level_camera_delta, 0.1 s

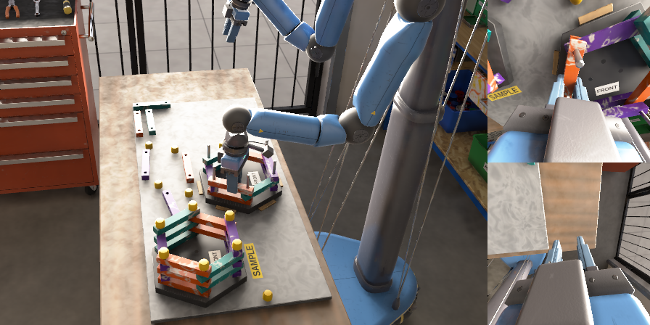R -13 906 1856, -26 96 11, -34 -20 92, 32. L 18 1058 1235, 0 100 0, 32 -1 95, 21. Base. Camera 2020, 3 62 78, 100 -4 0

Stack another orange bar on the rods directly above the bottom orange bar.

R500500500 L501500500500500500511 B500500500
